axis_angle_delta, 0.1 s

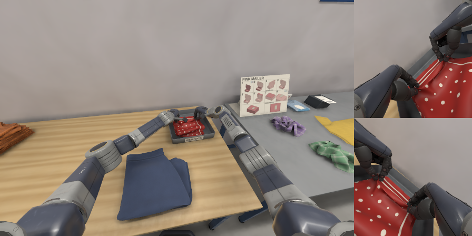R 776 -140 868, 24 25 -94, 85 41 32, 0, tips 17 38 125, 23 50 125, 6 49 126, -10 43 56, -22 42 51. L 748 -1 869, 31 -15 -94, -93 17 -33, 0, tips 14 -40 125, 25 -51 126, 7 -56 125, -10 -43 56, -22 -42 51. Base. Head 0 40. Camera 120 -1 1424, 76 0 -65, 0 -100 0

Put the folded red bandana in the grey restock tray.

right position: 0.0 0.0 0.0; rotation: -1.00 0.03 -0.03 0.1; thumb: 0.5 4.3 -2.5; index: -0.6 -2.0 -1.1; middle: -0.3 -2.1 -1.4; ring: 0.0 0.0 0.0; little: 0.1 -0.1 0.1
left position: 0.0 0.1 0.0; rotation: 0.70 0.51 0.50 0.1; thumb: 0.7 -4.3 -2.5; index: -0.8 2.2 -1.2; middle: -0.2 1.9 -1.1; ring: 0.0 0.0 0.0; little: 0.0 0.0 0.0
base: 0.0 0.0 0.0
